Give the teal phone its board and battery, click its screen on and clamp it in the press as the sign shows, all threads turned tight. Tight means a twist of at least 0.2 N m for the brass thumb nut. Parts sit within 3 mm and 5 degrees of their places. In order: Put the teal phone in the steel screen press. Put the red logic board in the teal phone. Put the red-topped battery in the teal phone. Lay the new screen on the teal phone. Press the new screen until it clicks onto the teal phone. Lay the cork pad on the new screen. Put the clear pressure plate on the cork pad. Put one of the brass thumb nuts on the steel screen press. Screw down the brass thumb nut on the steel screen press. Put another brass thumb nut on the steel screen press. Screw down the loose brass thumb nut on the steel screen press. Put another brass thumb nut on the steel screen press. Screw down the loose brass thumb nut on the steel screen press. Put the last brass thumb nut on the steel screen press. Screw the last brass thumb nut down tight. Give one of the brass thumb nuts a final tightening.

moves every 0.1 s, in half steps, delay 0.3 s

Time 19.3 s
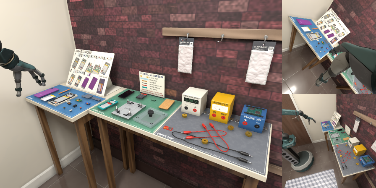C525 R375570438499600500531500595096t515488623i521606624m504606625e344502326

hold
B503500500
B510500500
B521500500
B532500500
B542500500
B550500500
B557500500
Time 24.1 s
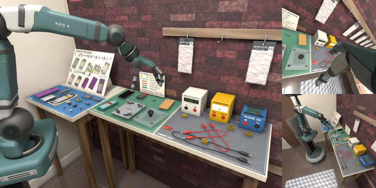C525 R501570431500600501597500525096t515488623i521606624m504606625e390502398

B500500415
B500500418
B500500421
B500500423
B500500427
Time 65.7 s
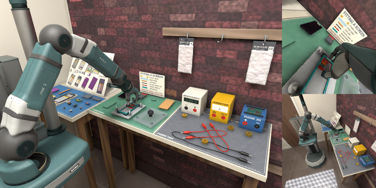C525 R479625494499600499557502582013t517526607i517566608m506543574e427518410

Rt500504500i500494500
Rt500504499i501494499
Rt501504499i501494499
Rt501504500i501494500
Rt500504500i500496500
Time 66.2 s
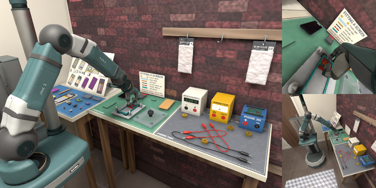C525 R479625493499600499557502582005t517530607i518557609m506543574e427518410

Rt500504500
R500502500t500504500
R500506500t500504500
R500510500t500504500
R500514498t500505500
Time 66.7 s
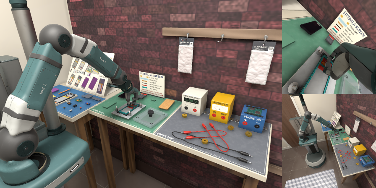C525 R479625493499600499557502582000t518536606i519551608m506543574e427518410

R500514498t500501499i500498499
Rt500502498i500497498m500500498
Rt501503498i501496498m500500497
Rm500500497
Rt500503498m500500497
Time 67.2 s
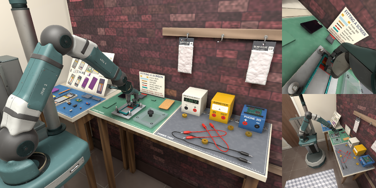C525 R479627494499600499557501582000t518540607i519551608m506543574e427519411

R500504498m500500497
R498486498500500500500m500500497
R498464498504500497500m500500497
R500446498515500490500m500500497
R497444496526500482500
R495448495531500478500m500501498
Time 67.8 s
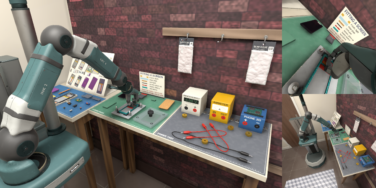C525 R479626493499600499557501582000t518540606i520550607m506543569e427519411

R495450495531500478500
R497454494530500480500
R497460494528500480500t500502499i500498499
R497476496517500488500m500500502
Rt500501499i500499499
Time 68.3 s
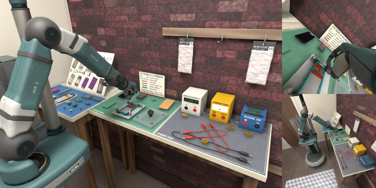C525 R479611493515596523555472579000t518540606i520550607m506544565e420511400

R500500502m500500502
R500500502500500500500m500500502
R500500500 B499500500
B491500500
B479500500
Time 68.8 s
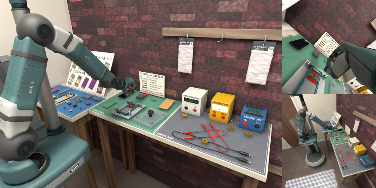C525 R479607493522592533552461576000t517539606i519551607m506544567e419510399

B471500500
B475500500
hold
hold
hold
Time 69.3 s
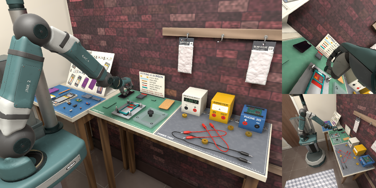C525 R473607498522592533552461576000t517539606i519551607m506544568e413510403

hold
hold
hold
hold
hold
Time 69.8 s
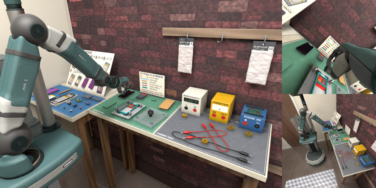C525 R471607499522592533552461576000t517539606i519551607m506544568e411510405

Rt501500502i500502504
Rt501493510i497515514m500500502
Rt499471519i496536519
Rt498458515i497544511m500499505
Rt499459506i499536501m500500505
Rt499476499
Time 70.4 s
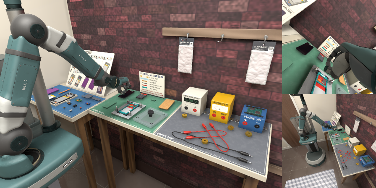C525 R471607499522592533552461576000t518537609i519556614m506544568e411510405

Rt499489498i500508498
hold
Rt499502501i500498501
R512500517496500503500t500508501i500490501
R527498539491500505500t500510501
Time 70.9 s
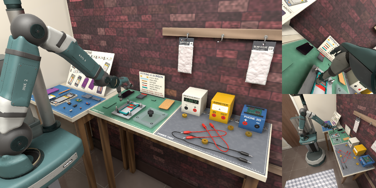C525 R471607499522592533552461576071t516489623i515605624m506544574e411510405

R543500563485500510500t500505501i500496501m500500499
R552500576481500513500t500499500i500501500m500499500
R557504583480500513500t499500500i500499500
R557510583480500513500
R550526572480500513500t500502499
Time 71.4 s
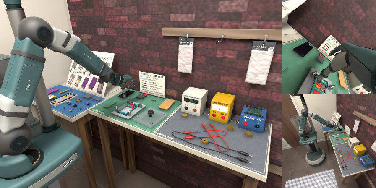C525 R476607506518595527554468578059t516496624i515596625m506544574e414513410

R540544557480500513500t500501500i500498500
R528552541481500513500i499500500
R520548528485500510500t500501500i500501500
R510530515493500505500i500501500
R505512505
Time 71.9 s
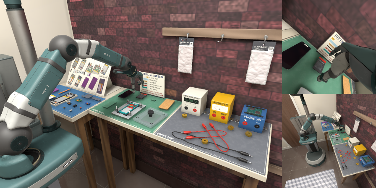C525 R488612525505600508556491582056t515498624i515594626m506543574e426531427

R500500500
hold
R500498500500500500500
hold
R500504500
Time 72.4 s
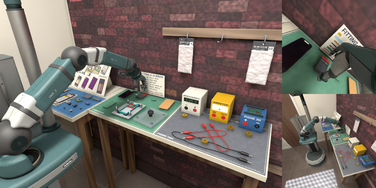C525 R491620528501600501556499583055t515499625i515595626m506543574e430540433

R502518502
R504530501
R502532502
R500526500
R500516498
R500508498
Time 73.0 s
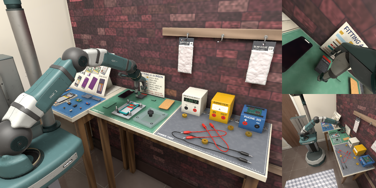C525 R492624529501600501556499583055t515499624i515595626m506543574e431542434

R500504500
hold
Rt500508500i500492500
Rt500512500i500489500
Rt500511500i500489500
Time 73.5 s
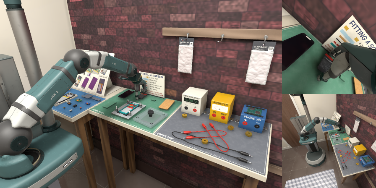C525 R492627529501600501556499583055t515499624i515595626m506543574e431543434

Rt500499500i500501500
Rt500503500i500497500m500500498
Rm500500497
Rt500505500i500495500m500500497
Rt500505500i500495500m500500497
Ri501494500m500500497
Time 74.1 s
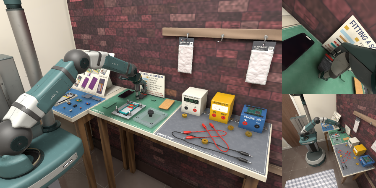C525 R492627529501600501556499583045t515506625i515588625m506543573e431543435

Rt500505500m500500497
Rm500500497
hold
hold
R498498500
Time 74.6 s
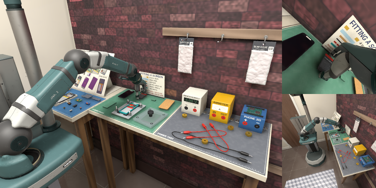C525 R492627529501600501556499583044t515506624i516587625m507543567e431543435

R496498501
R496498501
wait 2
R500490500
R500478500
R500464500
